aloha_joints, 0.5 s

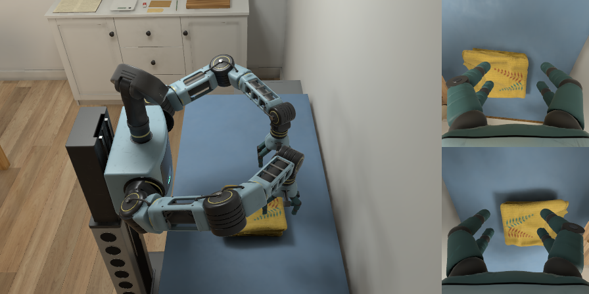R joints 118 25 -117 89 -61 80 55, 483 -95 197, -8 0 -100, -100 0 8, 79, tips 18 -48 131, 19 47 131, -19 47 131, -19 -47 132. L joints 109 31 -105 91 -70 87 57, 485 116 197, -7 0 -100, 100 1 -7, 79, tips 19 48 132, 19 -47 131, -19 -47 131, -19 47 131. Torso joints 655. Base. Camera 323 -964 1290, -2 73 -69, 100 0 -3
[1.904, 0.544, -1.836, 1.582, -1.228, 1.522, 0.993, 0.71, 0.019, 0.048, 0.132, 0.019, -0.047, 0.131, -0.019, -0.047, 0.131, -0.019, 0.047, 0.131, 2.051, 0.432, -2.034, 1.555, -1.061, 1.392, 0.954, 0.71, 0.018, -0.048, 0.131, 0.019, 0.047, 0.131, -0.019, 0.047, 0.131, -0.019, -0.047, 0.132, 0.655, 0.000, 0.000, 0.000]

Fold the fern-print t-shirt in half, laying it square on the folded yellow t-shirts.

[2.043, 0.771, -1.790, 1.902, -1.217, 1.574, 1.103, 0.85, 0.019, 0.056, 0.132, 0.019, -0.056, 0.131, -0.019, -0.056, 0.131, -0.019, 0.056, 0.131, 2.242, 0.660, -2.012, 1.892, -1.078, 1.427, 1.073, 0.85, 0.018, -0.055, 0.131, 0.019, 0.056, 0.131, -0.019, 0.056, 0.131, -0.019, -0.056, 0.132, 0.655, 0.000, 0.000, 0.000]
